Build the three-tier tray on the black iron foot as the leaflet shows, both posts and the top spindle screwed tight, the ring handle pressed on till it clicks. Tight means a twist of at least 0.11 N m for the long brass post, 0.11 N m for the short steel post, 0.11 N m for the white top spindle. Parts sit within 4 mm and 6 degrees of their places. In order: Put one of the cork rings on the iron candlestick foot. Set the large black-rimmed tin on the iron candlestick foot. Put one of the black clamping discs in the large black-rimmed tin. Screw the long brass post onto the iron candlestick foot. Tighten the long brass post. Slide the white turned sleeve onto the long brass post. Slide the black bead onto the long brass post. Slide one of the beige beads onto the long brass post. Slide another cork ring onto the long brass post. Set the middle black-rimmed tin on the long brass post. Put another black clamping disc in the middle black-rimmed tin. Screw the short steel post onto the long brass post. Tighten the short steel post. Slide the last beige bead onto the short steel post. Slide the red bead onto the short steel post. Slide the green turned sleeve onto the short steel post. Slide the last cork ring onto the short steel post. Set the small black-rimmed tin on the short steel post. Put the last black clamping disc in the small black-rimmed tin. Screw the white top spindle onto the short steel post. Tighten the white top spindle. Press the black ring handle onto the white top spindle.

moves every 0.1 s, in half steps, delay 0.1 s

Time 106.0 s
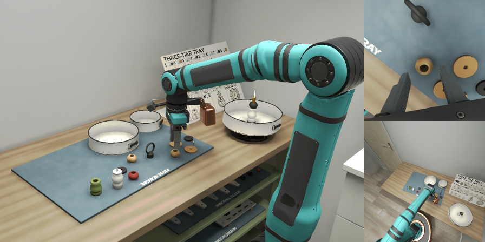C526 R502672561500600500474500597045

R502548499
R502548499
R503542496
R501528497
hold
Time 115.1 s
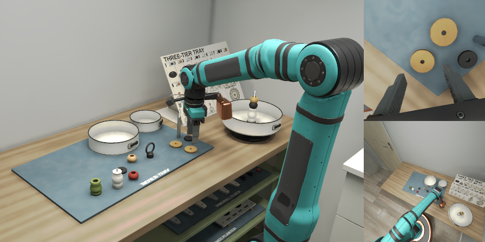C526 R517672573501600500474500597058

hold
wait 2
R502508499
R502522499
R502538499
R501550497
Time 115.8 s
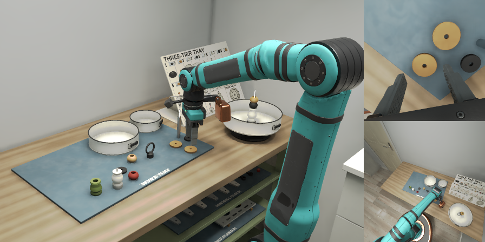C526 R516674572500600500474500597058

R501550497
R501542497
R502528499
R502514499
hold
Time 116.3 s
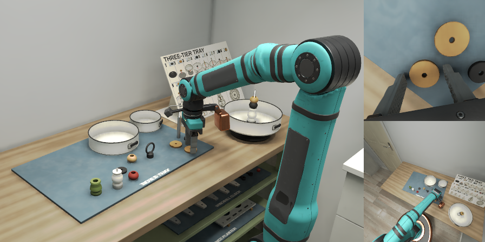C526 R516683572500600500474500597058

hold
hold
R501498497500500500460
R501498497500500500460
R501498497500500500460
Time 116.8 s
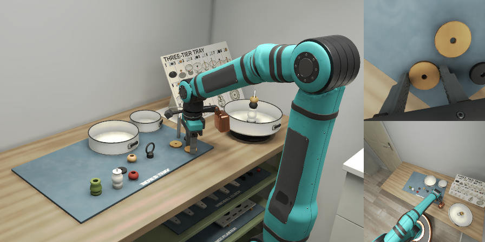C526 R516684572500600500474500597045

R502498499501500502490
R502494499501500502490
R503480501500500500490
R505460502500500500500
R517436511
R533418523
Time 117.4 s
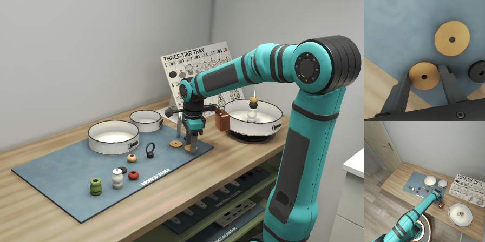C526 R516682572500600500474500597045

R558410539
R580410554
R593412565
R600414570
R603414571
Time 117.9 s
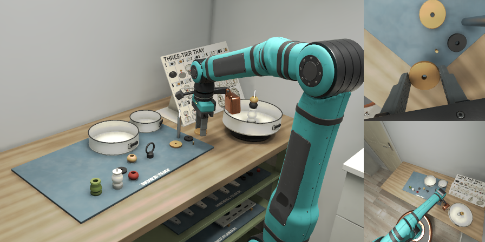C526 R527666580499600500474500597045

R604414573
R604414573
R604414573
R604414573
R605414570
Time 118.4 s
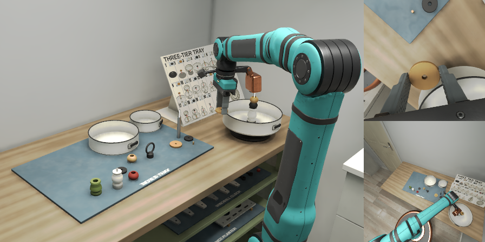C526 R546651593499600500474500597045

R605414570
R603416571
R603428571
R600442570
R596466566
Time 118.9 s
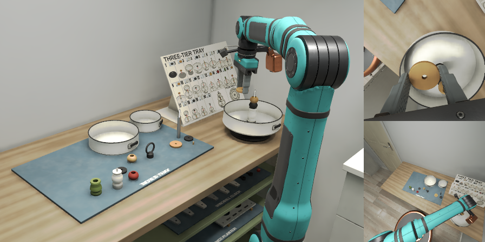C526 R565635607499600500474500597045

R587488562
R570502548
R552508535
R531506519
R516504509
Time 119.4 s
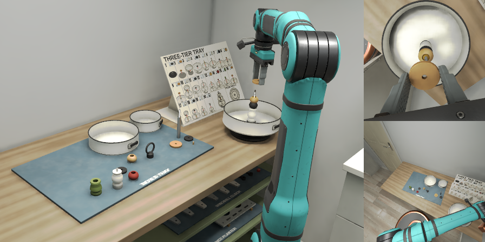C526 R580632618499600500474500597045

hold
hold
hold
R488506495
R477514492
R469526490
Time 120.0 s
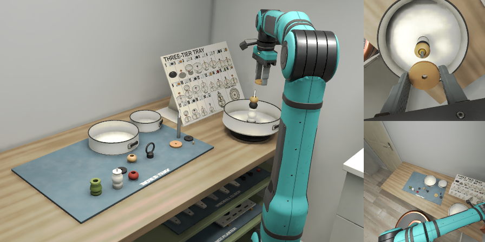C526 R582633619500600500474500597045

R472532490
R480532493
R488528495
R494530497
R498532496
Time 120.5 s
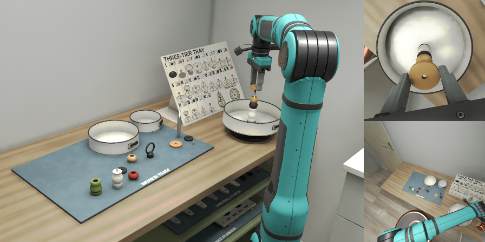C526 R578638618500600500474500597045

R499538498
R499538498
R499530498
R501518497
hold
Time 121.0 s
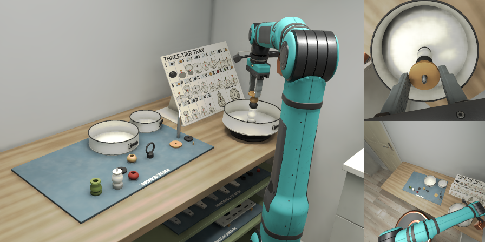C526 R577645618500600500474500597045

hold
hold
R499498498500500500513
hold
hold
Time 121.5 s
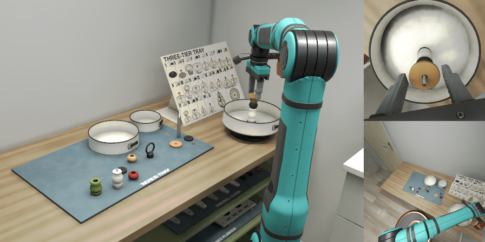C526 R578646618500600500474500597058

hold
R499494498
R499478498
R494458497500498500500
R475442491500494500500
R449438487500488500500
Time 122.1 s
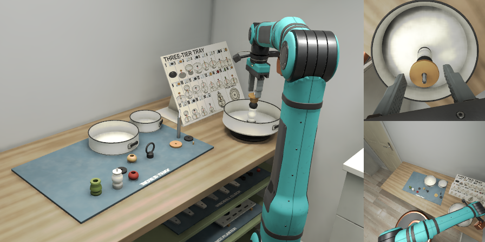C526 R577643618500600500474500596058

R415454478500482500500
R385474474500476500500
R363496468500472500500
R351508466500470500500
R347516463501468502500
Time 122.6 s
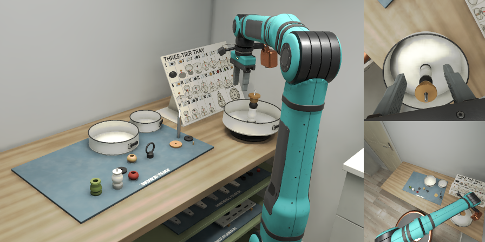C526 R559637614501600500461500592058

R344518463501468502500
R344518463501466502500
R344518463499466503462
R344518463499466503500
R344520463499468503500
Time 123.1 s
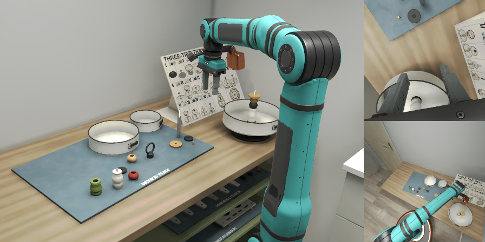C526 R530640608501600500443500582038

R344520463501468502500
R344520463501468502500
R344520463501468502500
R347524463498468501500
R347528463498468501500
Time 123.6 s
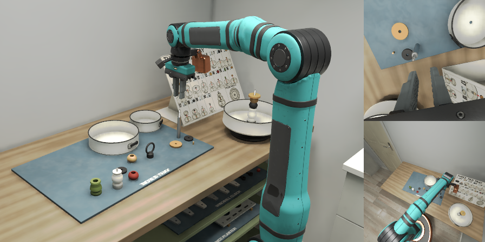C526 R501644601501600501427500568020

R347532463498468501500
R348534465499468503500
R348536465499468503500
R350538464499468503500
R350538464499468503500
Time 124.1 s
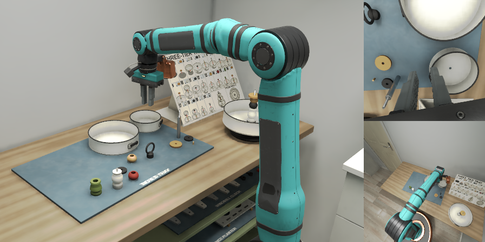C526 R472651595501600500414501551020

R350536464501466502500
R348536465501468502500
R348536465501468502500
R351536466499468503500
R363536468499470503500
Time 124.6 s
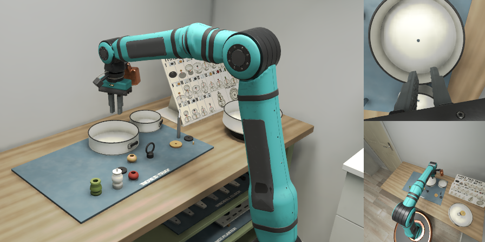C526 R444658589501600500405501532020

R382534472499474503500
R410530477498482501500
R436526483500488500500
R462516489500492500500
R483508494
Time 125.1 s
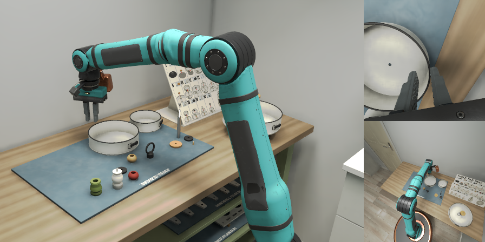C526 R424664585501600500402501518020

hold
hold
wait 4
R504496500
hold
hold
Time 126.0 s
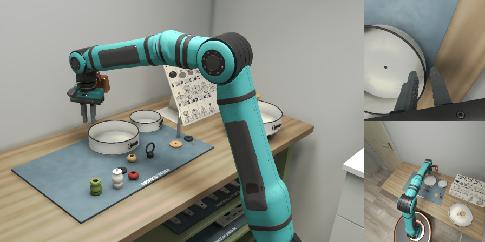C526 R423665585500600500401500517020

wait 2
R502512499
R502528499
R502552499
R502566499
R504566498
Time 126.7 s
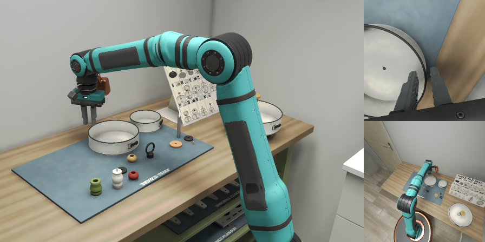C526 R423669585500600500401500517020

R504556498
R503536496
R501518497
hold
hold
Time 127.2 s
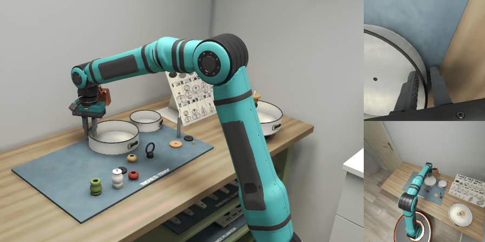C526 R423679585500600500401500517020

R502498499
hold
R502498499501500502480
hold
hold
R502496499500500500500
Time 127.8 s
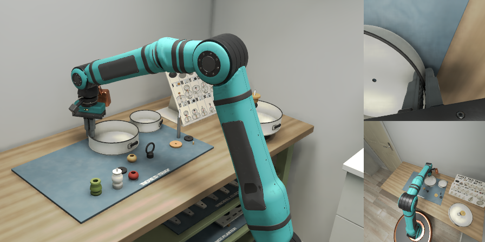C526 R423679585500600500401500517004

R502492499
R504478500
R509456500
R515422503
R523396505
R536384507
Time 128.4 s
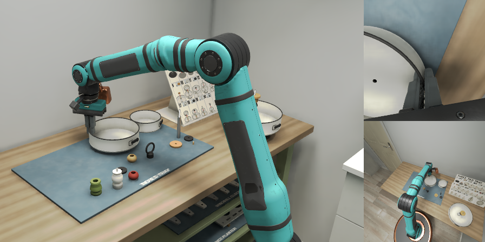C526 R424675585500600500401500517004

R550386511499502498500
R572396519
R594402526
R611408532500502500500
R621410533
